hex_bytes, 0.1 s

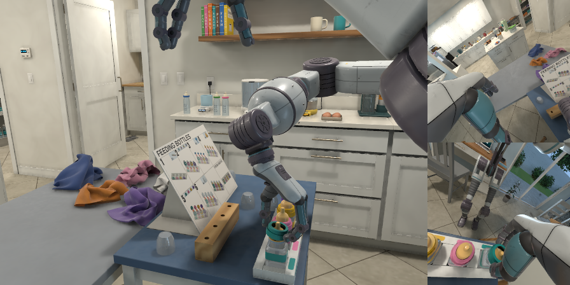R 154 409 736, -15 99 6, 76 15 -64, 47, tips 22 23 153, 30 90 154, 6 90 154. L -12 -33 602, 0 100 0, 96 0 -29, 119, tips 22 14 152, 30 -130 154, 6 -130 154. Base. Camera 535, 0 25 97, 100 2 0

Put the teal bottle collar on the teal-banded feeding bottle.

80980F8207FF7FE7F2BA3800800800800800800800800800800800800800800800000800800800800800800800800800800800800
